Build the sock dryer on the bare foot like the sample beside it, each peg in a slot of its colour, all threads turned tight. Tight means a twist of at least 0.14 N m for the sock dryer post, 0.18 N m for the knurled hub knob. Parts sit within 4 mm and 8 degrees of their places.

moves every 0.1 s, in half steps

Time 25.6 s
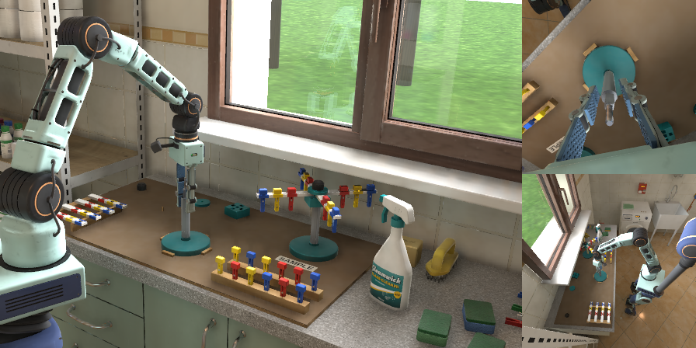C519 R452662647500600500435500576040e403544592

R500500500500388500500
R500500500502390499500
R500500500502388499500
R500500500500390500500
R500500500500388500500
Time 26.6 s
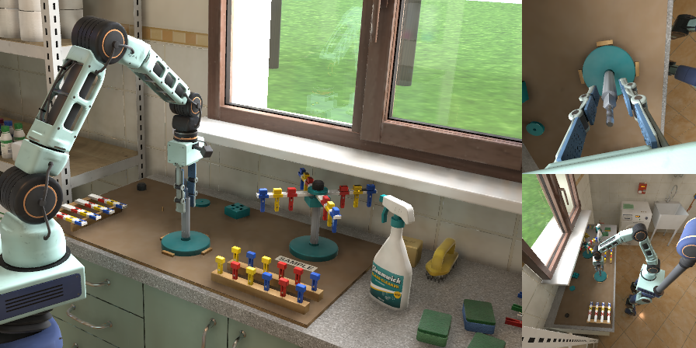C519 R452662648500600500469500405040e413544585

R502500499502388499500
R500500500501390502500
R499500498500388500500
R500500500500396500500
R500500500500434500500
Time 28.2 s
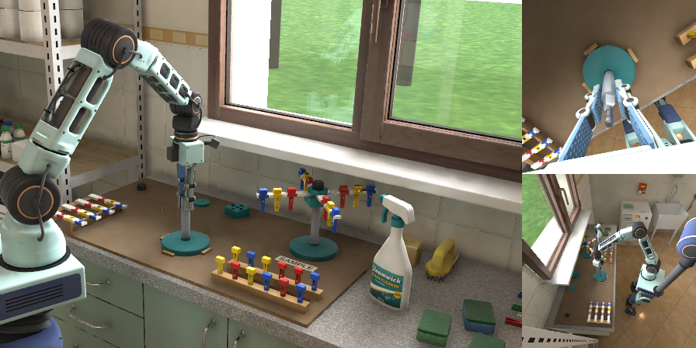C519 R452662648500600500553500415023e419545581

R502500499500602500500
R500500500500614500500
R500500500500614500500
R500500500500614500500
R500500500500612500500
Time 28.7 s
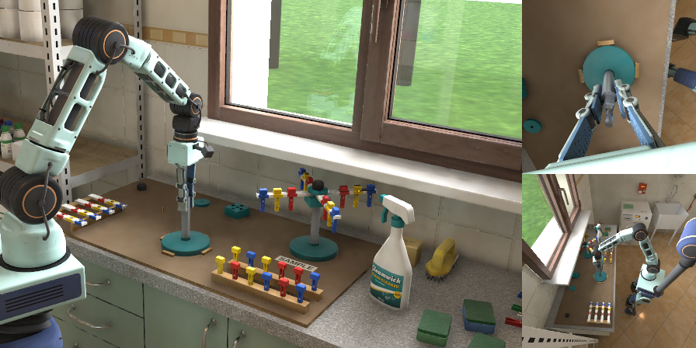C519 R452662647500600500453500412023e413544584

R500500500500612500500
R501500502500612500500e476500518
R501500502498610501500
R501500502498612501500
R501500502498614501500
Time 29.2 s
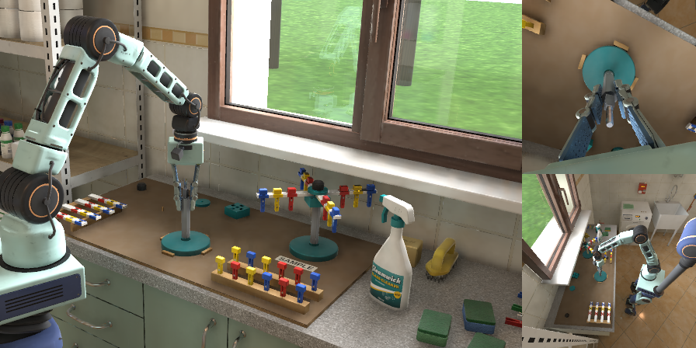C519 R451662647500600500400500499023e408544588

R501500502500612500500
R501500502500612500500
R504500503500612500500
R504502503500610500500
R504502503500612500500
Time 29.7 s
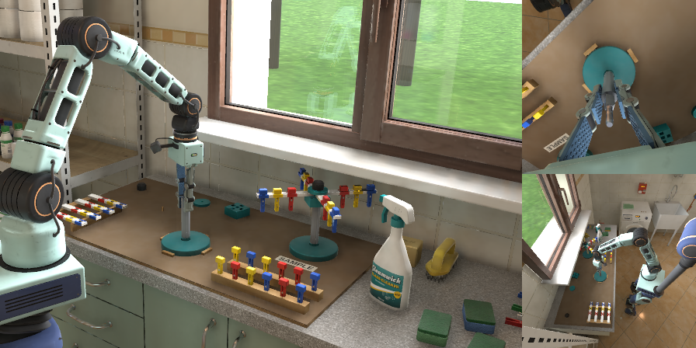C519 R451662647500600500450500586023e403544592

R503502501500612500500
R503502501500614500500
R503502501500614500500e476506523
R504502500498612501500
R504502500498614501500
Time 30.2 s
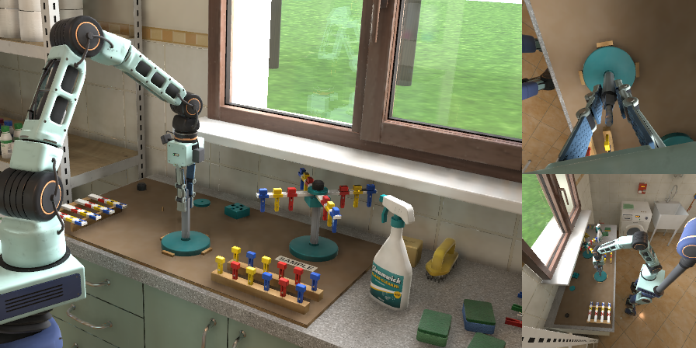C519 R451662648499600501551500586023e397545597

R504502500497612499500
R503502501497612499500
R502502499497614499500
R502502499498614501500
R502502499498612501500
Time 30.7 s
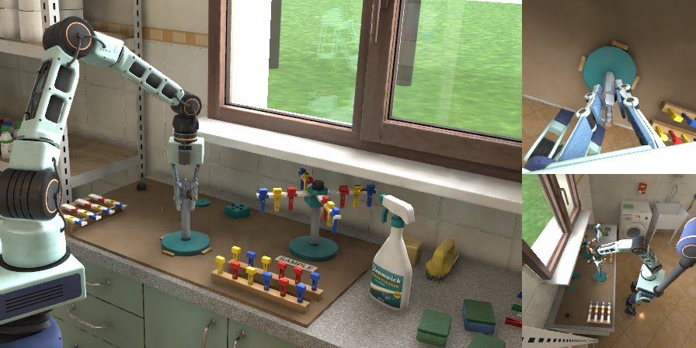C519 R451662648500600501600500496023e391547601

R502502499498612501500
R502502499498612501500
R502504499498612501500e466526537
R502502499498588501500e461530542
R500502500498542501500
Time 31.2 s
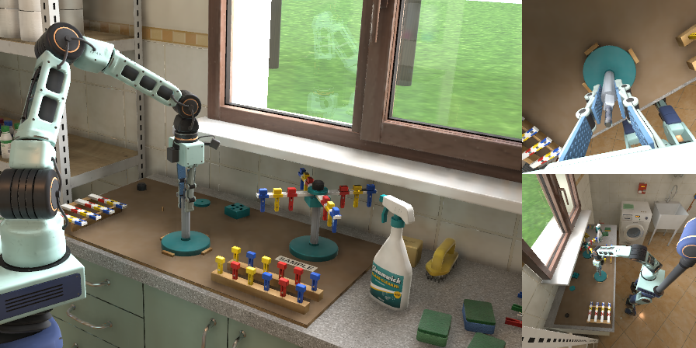C519 R452662648500600500558500418023e383552609

hold
hold
R500502500500500500517
hold
hold
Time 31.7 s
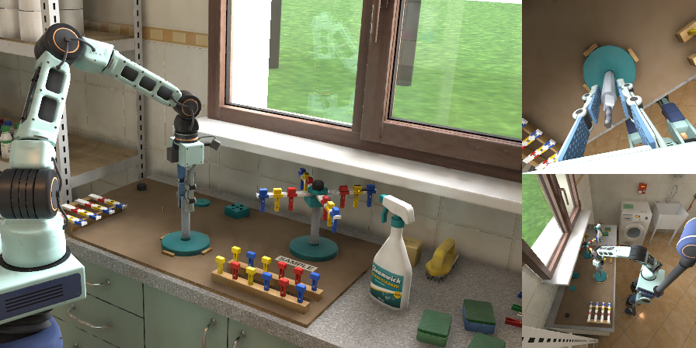C519 R452662648500600500557500418037e382553610

hold
R500500500500492500500
R500500500500452500500
R500500500500410500500
R500500500500390500500
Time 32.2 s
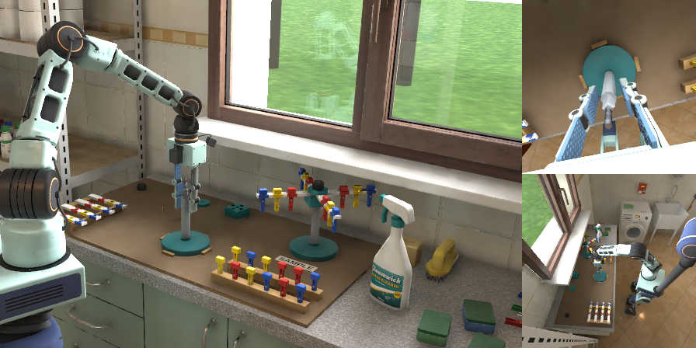C519 R452662648500600500587500451040e385551608

R500498500502388499500
R500498500502390499500
R502500499502388499500
R500500500500388500500
R500500500500386500500
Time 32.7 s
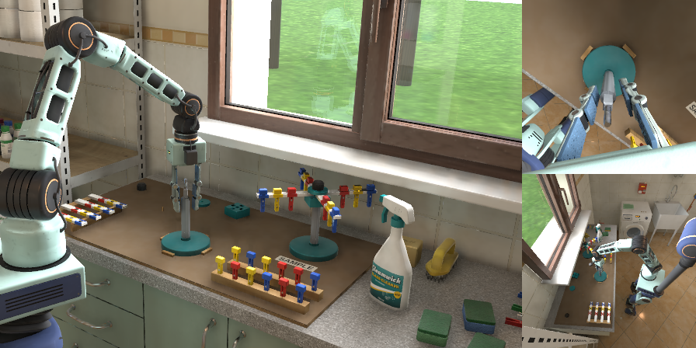C519 R452662648500600500585500552040e392547601

R500498500502388499500
R499500498502388499500
R500500500500388500500
R500500500500386500500e518498488
R500500500500388500500
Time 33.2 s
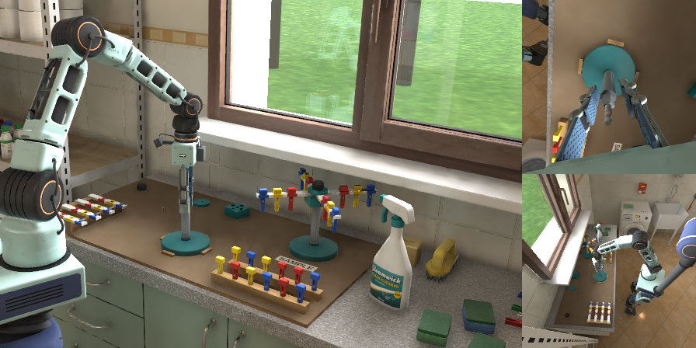C519 R452662647500600500495500600040e398545596

R500500500500386500500
R500500500500388500500
R500500500500388500500
R500500500500388500500
R500500500500386500500
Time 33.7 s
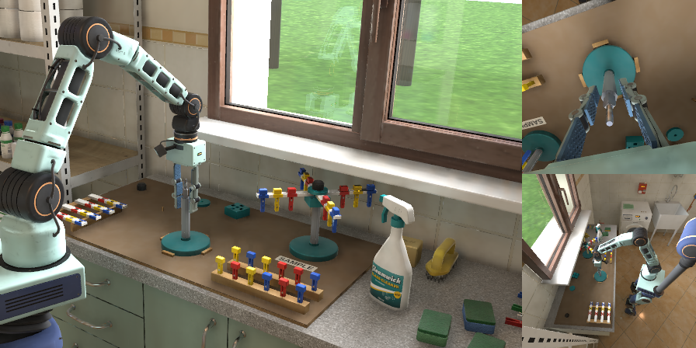C519 R452662648500600500411500545040e403544592

R500500500501386502500
R500500500501388502500
R502500499502386499500
R500500500502386499500
R500500500500388500500
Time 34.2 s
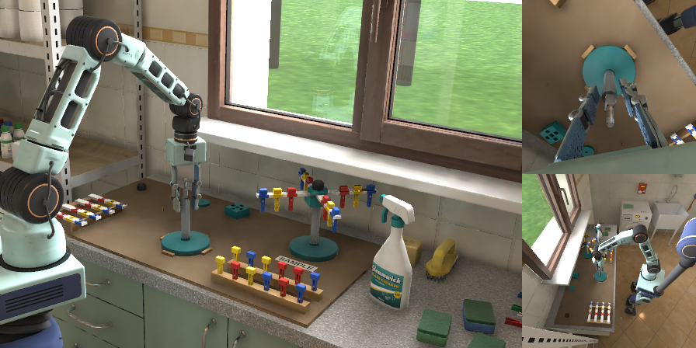C519 R452662648500600500418500443040e409544587

R500500500500388500500
R500500500500388500500e513500490
R499500498500386500500
R500500500500388500500
R502500499500390500500
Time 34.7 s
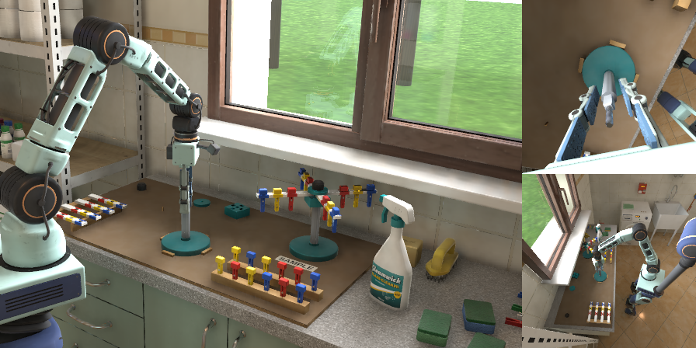C519 R452662648500600500510500400040e414544584

R500500500502388499500
R500500500503396501500
R500500500500434500500
hold
hold
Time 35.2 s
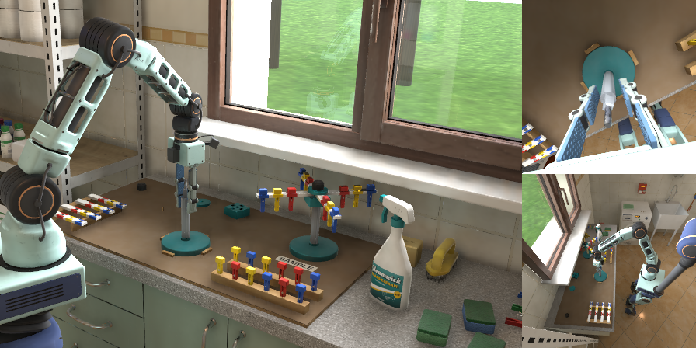C519 R452662648500600500565500424040e418545581

R500500500500500500500
R500500500
R500500500500500500460
hold
hold
hold
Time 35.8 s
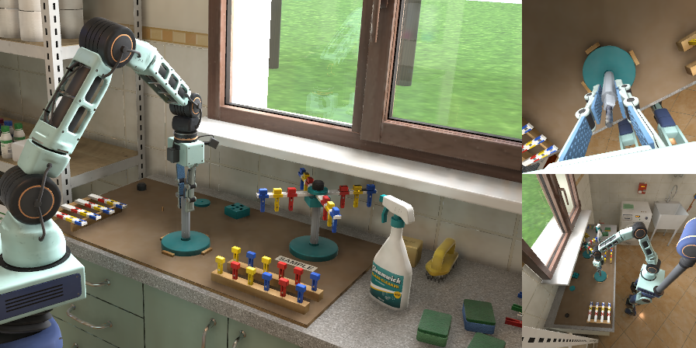C519 R452662648500600500565500424023e418545582

hold
hold
R501500497500508500500
R501500497500550500500
R502500499500596500500
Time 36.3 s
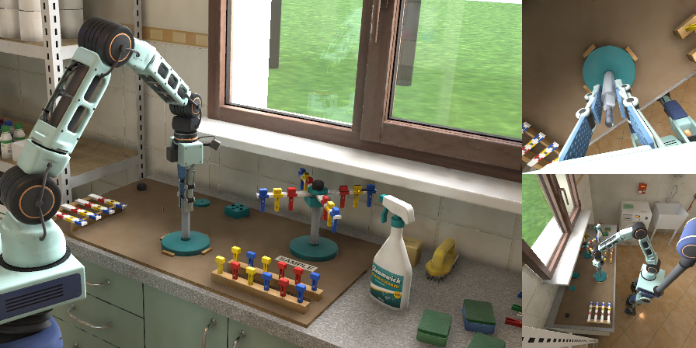C519 R452662648500600500544500410023e417545582

R500500500500616500500
R500500500500620500500
R500500500500618500500
R500500500500618500500
R500500500500618500500
